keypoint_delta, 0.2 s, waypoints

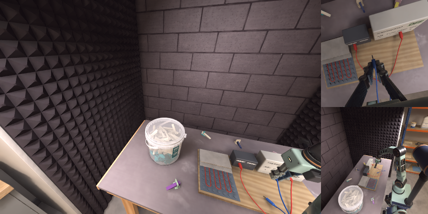R 512 493 260, 7 97 23, 96 -1 -27, 11. Base. Camera 658, 0 49 87, 100 0 0

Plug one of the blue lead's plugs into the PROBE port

R486543535510500497490500503 B500500500
